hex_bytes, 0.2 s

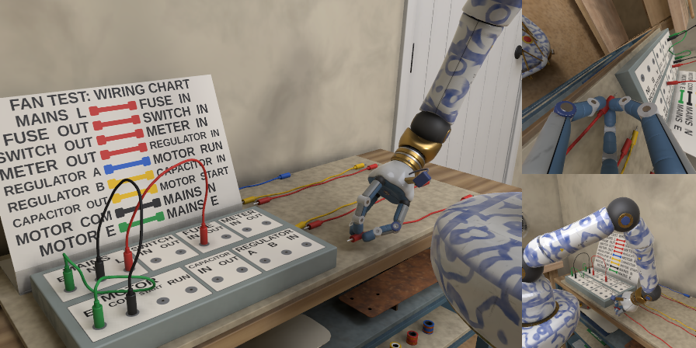R 184 410 843, -59 64 -49, -80 -38 46, 8, tips 0 -14 145, 7 4 143, -11 9 146. Base. Camera 461, 0 34 94, 100 0 0

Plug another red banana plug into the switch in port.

9728DB86F7A3872813F468007EF80C8138028107E980180C800800800
